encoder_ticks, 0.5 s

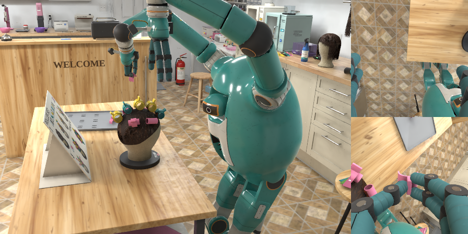R joints 140 49 -114 84 -60 114 -13, 439 -234 368, -23 -57 -79, -42 -67 61, 1, tips 0 -10 145, 12 9 146, -12 7 147. L joints 142 70 -98 66 -59 115 -63, 468 314 497, 0 0 -100, 0 -100 0, 126, tips 0 75 145, 12 -74 147, -12 -74 147. Torso joints 468. Base. Camera 727 1298 722, -29 -90 -34, -95 30 2
3637,2602,746,3008,1366,3346,1904,1,0,-10,145,12,9,146,-12,7,147,3660,2847,933,2804,1371,3357,1334,126,0,75,145,12,-74,147,-12,-74,147,468,0,0,2048

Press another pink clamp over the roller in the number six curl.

3733,2317,673,2926,1475,3355,1771,1,0,0,140,12,1,143,-12,-1,143,3663,2847,933,2803,1371,3358,1335,126,0,75,145,12,-74,147,-12,-74,147,467,0,0,2048
